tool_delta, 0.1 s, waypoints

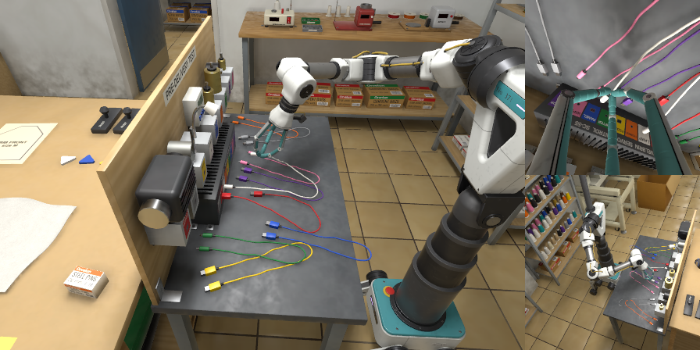R 3 671 915, -38 92 5, -13 0 -99, 1, tips 0 -10 199, 2 3 199, -7 4 199. Base. Camera 740, 0 64 77, 100 -1 0

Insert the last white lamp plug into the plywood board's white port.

R470567452499499496499t500507498i492494496m508496497 B500500500
